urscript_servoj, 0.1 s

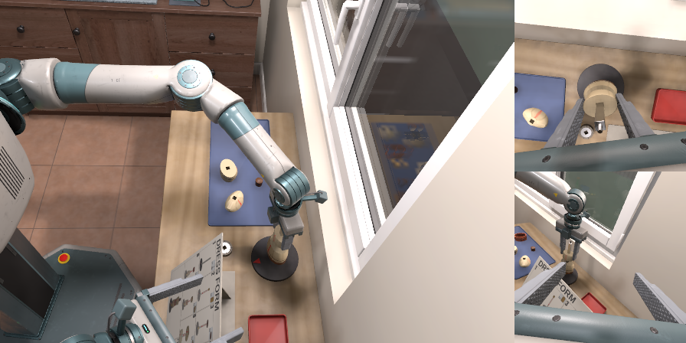R joints 42 39 -12 132 -120 82 4, 630 -191 400, 71 55 -43, 67 -72 17, 128. L joints 95 11 -112 58 -77 73 67, 774 97 165, 5 2 -100, 38 -92 0, 59. Torso joints 723. Base. Camera 666 -423 1189, 2 58 -81, 99 9 8
servoj([0.7268, 0.6743, -0.2088, 2.2963, -2.0973, 1.4233, 0.0678]) # right
rq_move(0) # right
servoj([1.6612, 0.1988, -1.9581, 1.0097, -1.3480, 1.2825, 1.1627]) # left
rq_move(137) # left
set_torso([0.723])
set_base([0.000, 0.000, 0.0000])

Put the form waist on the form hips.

servoj([1.6279, 0.1947, -1.9668, 1.0007, -1.3654, 1.2509, 1.1639]) # left
rq_move(157) # left
